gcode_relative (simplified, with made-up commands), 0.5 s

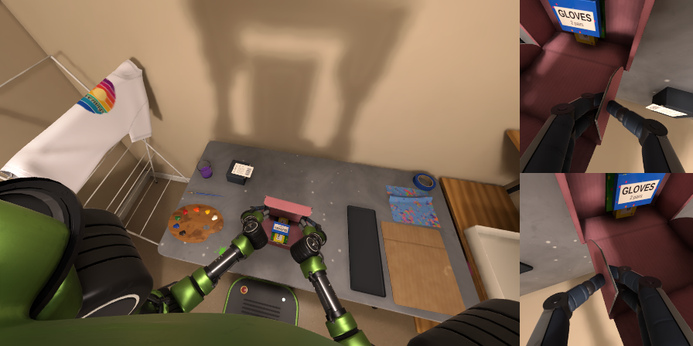R 451 -127 936, 76 19 -63, -4 97 25, 0, tips 0 -9 143, 12 6 146, -12 5 146. L 466 73 935, 72 -30 -63, 17 95 -26, 0, tips 0 8 144, 12 -6 146, -12 -7 147. Base. Camera 102 14 1785, 54 12 -83, 21 -98 0

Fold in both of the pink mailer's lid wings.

T1 G91 G1 X-34.7 Y2.8 Z-27.7 A-1.4 B-22.8 C-0.2 S0.0
T1 M100 (index) 0.0 -0.9 -0.9
T2 G91 G1 X-35.1 Y2.4 Z-28.1 A-1.9 B-22.5 C0.8 S0.0
